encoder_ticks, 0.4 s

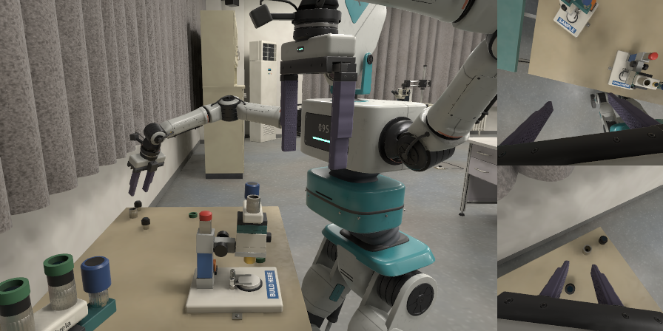R joints 104 53 -122 68 -102 67 80, 597 -550 880, 23 -41 -88, -87 -50 0, 51. L joints -17 136 39 89 134 -101 26, 401 330 1178, 0 0 -100, 0 -100 0, 128. Torso joints 321. Base. Camera 694 785 1284, -37 -90 -24, -92 38 0
3234,2647,655,2818,883,2811,2958,51,1855,3598,2486,3058,3578,894,2348,128,321,0,0,2048

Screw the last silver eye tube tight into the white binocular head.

3088,2620,683,2605,903,2643,2812,51,1855,3598,2486,3057,3578,893,2348,128,321,0,0,2048
